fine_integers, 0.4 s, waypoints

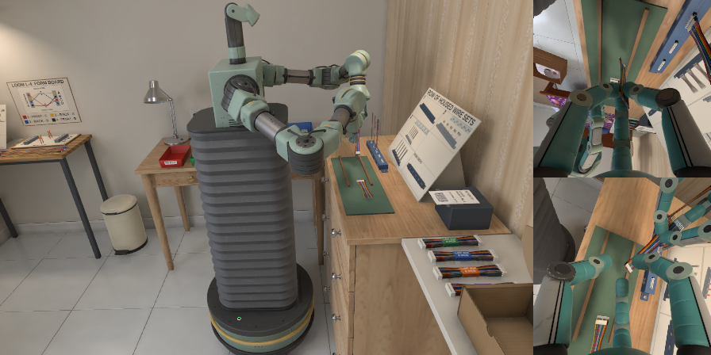R 420 -115 1103, 8 70 -71, 99 -11 0, 29, tips 0 -22 147, 19 11 147, -20 11 146. L 468 -40 1112, -5 -39 -92, 74 60 -30, 0, tips 0 9 146, 5 -3 145, -6 -4 146. Base. Camera 228 -1411 1588, -9 89 -45, 99 5 -9
42050,-11541,110324,-18741,-16727,-7733,2887,0,-2248,14654,1931,1115,14657,-1951,1127,14649,46778,-3963,111156,12161,27077,-5810,0,0,887,14597,530,-337,14523,-570,-405,14588,0,0,0

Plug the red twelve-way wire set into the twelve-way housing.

41955,-11458,110361,-18814,-16683,-7760,2896,0,-2257,14653,1946,1114,14653,-1967,1124,14645,50799,-4251,111656,19928,23658,-1185,755,0,-664,13729,-1255,760,13210,1223,686,13204,-19,-12,1
